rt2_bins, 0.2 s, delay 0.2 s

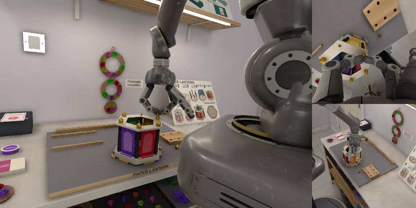R 429 -159 168, -4 -2 -100, -87 -48 5, 0, tips 0 -12 158, 30 124 157, 0 8 160, -30 124 158. Base. Camera 38 386 351, 58 -78 -21, -78 -61 10

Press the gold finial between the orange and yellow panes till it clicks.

0 127 128 124 128 128 128 255 128 129 128 128 126 130 128 127 127 128 127 130 128 128 128
